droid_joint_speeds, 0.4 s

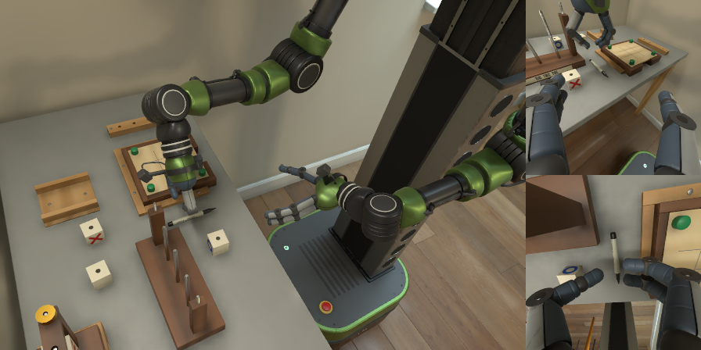R joints -8 19 81 41 -90 105, 583 -73 872, 0 4 -100, -6 -100 -4, 24, tips 0 -21 129, 12 20 130, -12 19 130. L joints -4 -27 112 74 -79 12, 387 14 909, 69 -62 -38, -67 -74 0, 126, tips 0 75 145, 12 -74 147, -12 -74 147. Torso joints 671. Base. Camera 773 447 1619, -40 -52 -75, -86 50 11

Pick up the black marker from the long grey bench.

[-0.01, 0.00, -0.07, 0.00, 0.05, -0.04, 0.81, 0.000, 0.000, 0.000, 0.000, 0.000, 0.000, 0.000, 0.000, 0.000, 0.00, 0.00, 0.00, 0.00, 0.00, 0.00, 0.00, 0.000, 0.000, 0.000, 0.000, 0.000, 0.000, 0.000, 0.000, 0.000, 0.000, 0.000, 0.000, 0.000]
